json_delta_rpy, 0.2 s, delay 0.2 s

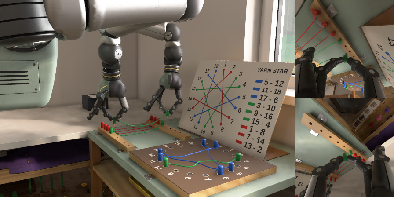R 334 181 90, 10 25 -96, -80 59 7, 7, tips 0 -12 144, 23 85 143, 0 12 146, -23 78 145. L 561 217 89, -20 -19 -96, 85 -53 -7, 7, tips 0 15 144, 23 -81 144, 0 -10 146, -23 -85 142. Base. Camera 98 -721 313, 37 91 -17, 93 -37 0

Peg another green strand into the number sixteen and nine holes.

{"right": {"position": {"x": 5.9, "y": -47.7, "z": 4.2}, "rotation": {"roll": 0.0, "pitch": -0.2, "yaw": 0.8}, "grip": 0.00}, "left": {"position": {"x": 0.4, "y": -27.1, "z": 4.8}, "rotation": {"roll": -0.1, "pitch": -0.1, "yaw": 5.1}, "grip": 0.00}}
